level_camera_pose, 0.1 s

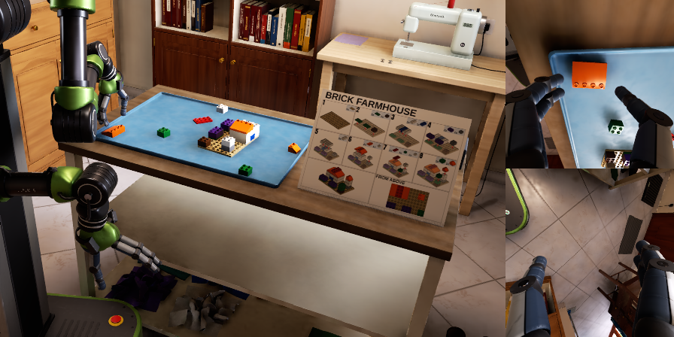R -226 815 936, 51 86 -5, 85 -52 -8, 126, tips 0 -75 146, 12 74 147, -12 74 147. L -410 749 1636, 1 100 0, 49 0 87, 75, tips 0 47 145, 12 -45 147, -12 -45 147. Base. Camera 817, 3 49 87, 100 -7 0
R443704484551586495585448492126t500500500i500500500m500500500 L397687659501600500549500587075t500500500i500500500m500500500 B500500500

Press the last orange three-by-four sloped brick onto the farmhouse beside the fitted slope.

L396689659500600500547500588075
